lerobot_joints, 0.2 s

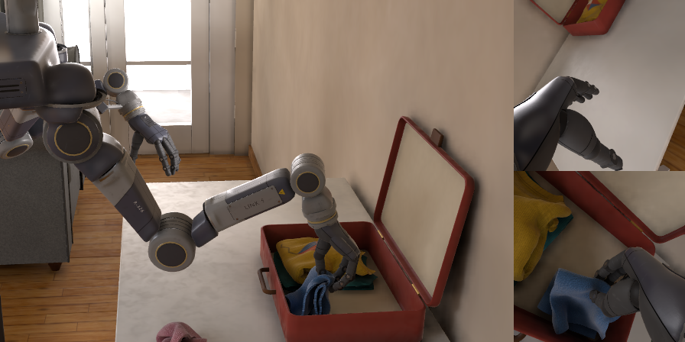R joints 9 40 16 79 -7 -97 -11, 539 -352 93, -28 7 -96, 92 -25 -29, 4, tips 17 41 123, 22 61 126, 3 60 126, -13 55 122, -27 55 109. L joints 100 48 -80 111 79 -86 -45, 360 312 122, 0 0 -100, -65 76 0, 96, tips 15 13 123, 21 -106 124, 4 -107 125, -13 -107 121, -28 -104 102. Torso joints 551. Base. Camera -143 -1621 858, 36 86 -35, 93 -38 2
{"right_j1.pos": 9.3, "right_j2.pos": 40.2, "right_j3.pos": 16.0, "right_j4.pos": 78.8, "right_j5.pos": -7.4, "right_j6.pos": -97.4, "right_j7.pos": -10.7, "right_grip.pos": 5, "right_thumb_x.pos": 16.6, "right_thumb_y.pos": 41.1, "right_thumb_z.pos": 122.6, "right_index_x.pos": 22.0, "right_index_y.pos": 61.0, "right_index_z.pos": 125.9, "right_middle_x.pos": 2.7, "right_middle_y.pos": 60.0, "right_middle_z.pos": 125.6, "right_ring_x.pos": -13.2, "right_ring_y.pos": 54.6, "right_ring_z.pos": 122.0, "right_little_x.pos": -27.2, "right_little_y.pos": 55.3, "right_little_z.pos": 109.1, "left_j1.pos": 99.9, "left_j2.pos": 48.0, "left_j3.pos": -79.5, "left_j4.pos": 111.5, "left_j5.pos": 79.3, "left_j6.pos": -86.3, "left_j7.pos": -45.3, "left_grip.pos": 100, "left_thumb_x.pos": 14.6, "left_thumb_y.pos": 12.5, "left_thumb_z.pos": 122.7, "left_index_x.pos": 21.1, "left_index_y.pos": -105.8, "left_index_z.pos": 124.1, "left_middle_x.pos": 3.8, "left_middle_y.pos": -106.6, "left_middle_z.pos": 125.1, "left_ring_x.pos": -12.7, "left_ring_y.pos": -107.1, "left_ring_z.pos": 121.2, "left_little_x.pos": -28.3, "left_little_y.pos": -104.2, "left_little_z.pos": 102.4, "t1.pos": 550.8, "forward.pos": 0.0, "left.pos": 0.0, "turn_left.pos": 0.0}

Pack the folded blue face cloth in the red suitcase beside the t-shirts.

{"right_j1.pos": 9.8, "right_j2.pos": 42.1, "right_j3.pos": 15.8, "right_j4.pos": 72.6, "right_j5.pos": -7.8, "right_j6.pos": -94.8, "right_j7.pos": -10.3, "right_grip.pos": 0, "right_thumb_x.pos": 19.6, "right_thumb_y.pos": 72.4, "right_thumb_z.pos": 105.5, "right_index_x.pos": 19.8, "right_index_y.pos": 39.8, "right_index_z.pos": 116.6, "right_middle_x.pos": 4.1, "right_middle_y.pos": 47.9, "right_middle_z.pos": 120.0, "right_ring_x.pos": -12.8, "right_ring_y.pos": 52.5, "right_ring_z.pos": 121.2, "right_little_x.pos": -27.1, "right_little_y.pos": 55.2, "right_little_z.pos": 109.1, "left_j1.pos": 99.9, "left_j2.pos": 48.0, "left_j3.pos": -79.5, "left_j4.pos": 111.5, "left_j5.pos": 79.3, "left_j6.pos": -86.3, "left_j7.pos": -45.3, "left_grip.pos": 100, "left_thumb_x.pos": 14.6, "left_thumb_y.pos": 12.5, "left_thumb_z.pos": 122.7, "left_index_x.pos": 21.1, "left_index_y.pos": -105.8, "left_index_z.pos": 124.1, "left_middle_x.pos": 3.8, "left_middle_y.pos": -107.2, "left_middle_z.pos": 125.2, "left_ring_x.pos": -12.7, "left_ring_y.pos": -107.1, "left_ring_z.pos": 121.2, "left_little_x.pos": -27.6, "left_little_y.pos": -104.2, "left_little_z.pos": 102.4, "t1.pos": 550.8, "forward.pos": 0.0, "left.pos": 0.1, "turn_left.pos": 0.0}
